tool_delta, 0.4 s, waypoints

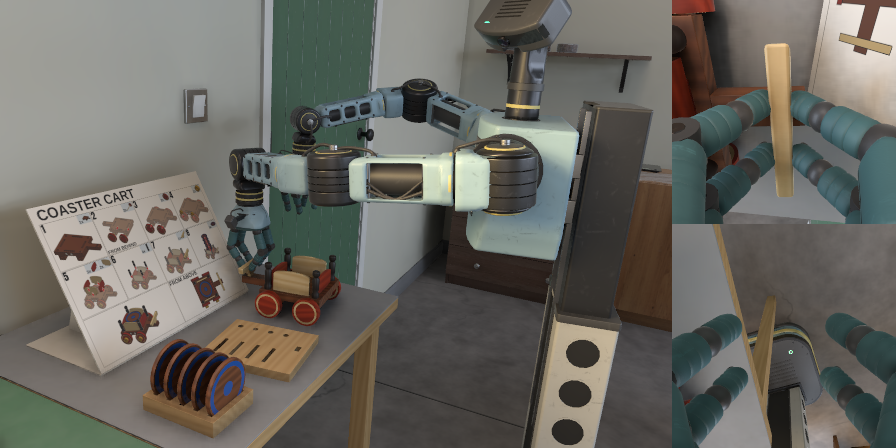R -70 375 1419, -1 100 1, 56 0 83, 47, tips 19 -32 131, 19 32 131, -19 31 131, -19 -31 131. L -166 446 1172, 3 100 -1, -93 3 36, 5, tips 18 9 130, 19 -13 131, -19 -11 131, -19 11 130. Base. Camera 533, 2 28 96, 100 -5 0

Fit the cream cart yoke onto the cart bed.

R500500500500500500499i500500500m500500500r500500500 L500500503500500500495t500475485i500541468m500540468r500462472 B500500500
